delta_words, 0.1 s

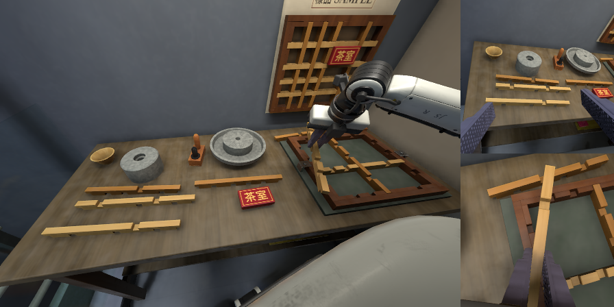R 294 335 420, 10 91 40, 97 0 -25, 16. L -389 115 -45, 21 55 81, 93 -37 1, 128. Base. Head -26 42. Camera 1246, 0 67 74, 100 0 0

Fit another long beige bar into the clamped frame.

R right 30 up 4 near 8 cw 9 close 16 L up 1 B500500500
